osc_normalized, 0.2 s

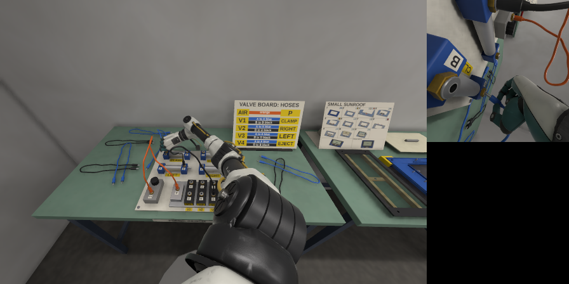R 566 -527 88, 88 -8 -47, 9 100 0, 2, tips 19 34 106, 19 57 107, 6 46 62, -11 43 55, -22 42 50. Base. Head -64 40. Camera 32 -83 660, 32 -68 -65, -90 -43 1

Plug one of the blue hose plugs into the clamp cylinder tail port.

[-0.007, 0.004, -0.017, 0.000, 0.000, 0.000, 0.99, -0.003, 0.017, -0.011, 0.003, -0.011, -0.009, 0.000, 0.000, 0.000, 0.000, 0.000, 0.000, 0.000, 0.000, 0.000, 0.000, 0.000, 0.000, 0.000, 0.000]
